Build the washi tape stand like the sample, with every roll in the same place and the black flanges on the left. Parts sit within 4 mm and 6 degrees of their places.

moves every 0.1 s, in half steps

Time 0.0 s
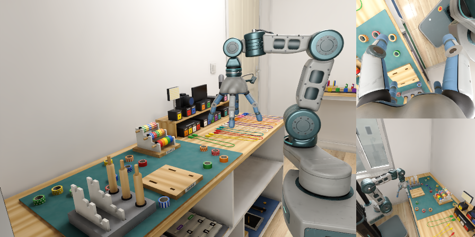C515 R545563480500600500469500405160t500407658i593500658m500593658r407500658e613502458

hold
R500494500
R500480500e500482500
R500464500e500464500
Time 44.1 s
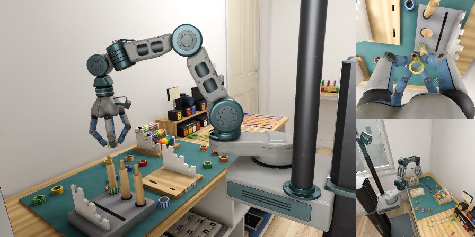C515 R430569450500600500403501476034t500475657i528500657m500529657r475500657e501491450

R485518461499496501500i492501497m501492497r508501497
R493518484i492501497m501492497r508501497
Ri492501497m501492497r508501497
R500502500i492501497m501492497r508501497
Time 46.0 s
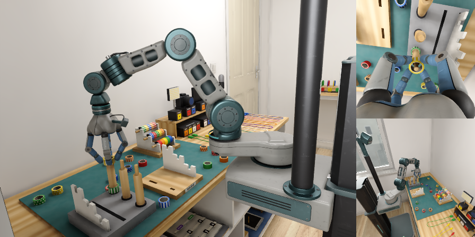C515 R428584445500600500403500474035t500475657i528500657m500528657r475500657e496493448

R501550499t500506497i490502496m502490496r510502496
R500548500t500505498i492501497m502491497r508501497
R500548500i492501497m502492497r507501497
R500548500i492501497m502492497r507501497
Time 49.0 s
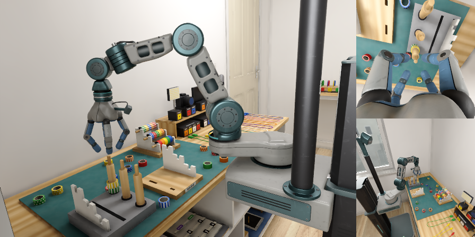C515 R430571445494600498407494463048t500467657i533500657m500534657r467500657e503490448

R541474488497466517500
R554486484497466517500
R563496482497466517500
R565500482495466515500
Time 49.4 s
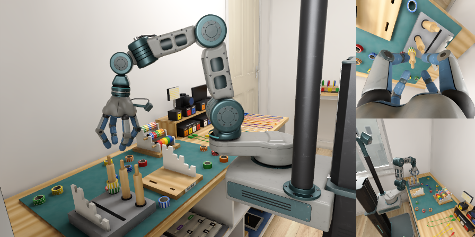C515 R441568441482598493421482441048t500467657i533500657m500534657r467500657e520485450

R567502480497466514500
R564502480497464517500
R561508480497464517500
R558514483495466515500
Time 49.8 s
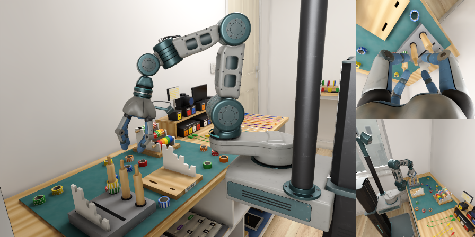C515 R454569437473595485442471424048t500467657i533500657m500534657r467500657e538485454

R553522483495466515500
R550528486497466514500
R540530490497472511500
R527526491498478510500e519502523
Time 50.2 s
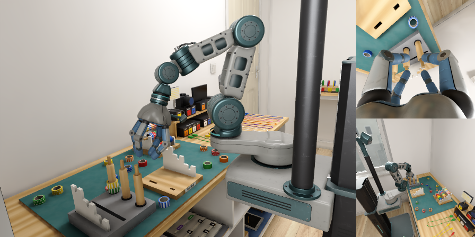C515 R463575434467592477463465414048t500467657i533500657m500534657r467500657e550487457

R520524495497480508500e505496548
R521528496497480508500e491490572
R524540496497476511500e480486577
R527550494497470514500e472488560
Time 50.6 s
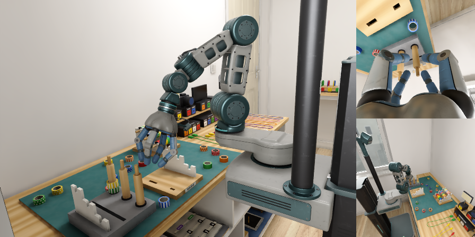C515 R468582432465588470481461410048t500467657i533500657m500534657r467500657e548485470

R524558493497466517500e464492535
R516564496497466517500e453500514
R507564499495468515500e440508504
R503560500495470515500e438516504
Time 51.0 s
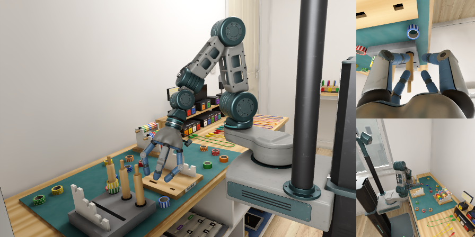C515 R471595431463583459508459409048t500467657i533500657m500534657r467500657e539485474

R500546503497476511500e448518506
R500532503497484508500e464516506
R499516501498492504500
hold
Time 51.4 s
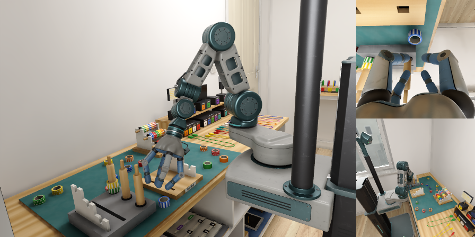C515 R471601431463581454519458411048t500467657i533500657m500534657r467500657e530488475

hold
hold
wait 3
R500516500t500488500i512500500m500511500r488500500
R500534500e472518497
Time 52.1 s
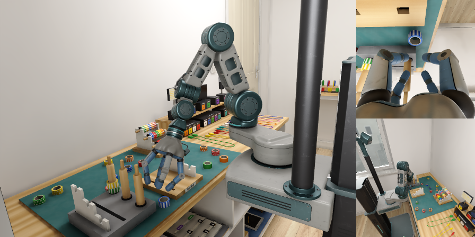C515 R471603431463581454519458411058t500461657i538500657m500538657r462500657e529489475

R499552499e462532495
R500560500i504500500r496500500e462542495
R501554501e468536495
R501538501e477526497
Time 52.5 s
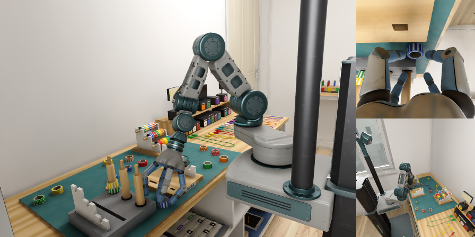C515 R471614431464581454519458411070t500455657i544500657m500544657r456500657e521496474

R500518500
hold
hold
R500500500
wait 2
Rt500511500i489500500m500489500r511500500
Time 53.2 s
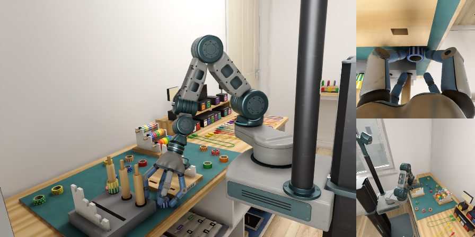C515 R471616431463581454519458411070t500455657i544500657m500544657r456500657e520498474

Rt500502500i496500499m500496499r504500499
Rt500503500i497500500m500497500r504500500
Rt500499500i501500500m500496500r505500500
Rm500496500r504500500
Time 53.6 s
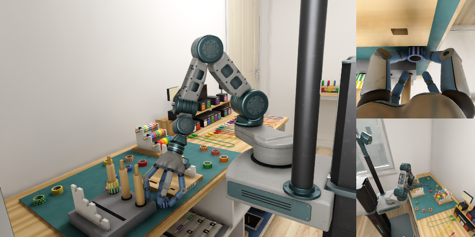C515 R471616431463581454519458411060t500459657i541500657m500538657r463500657e520498474

Rr504500500
Rt500502500i498500500m500499500
Rt500505499i492500498m500495498r506500498
Rt500508498i488500497m500490497r510500497
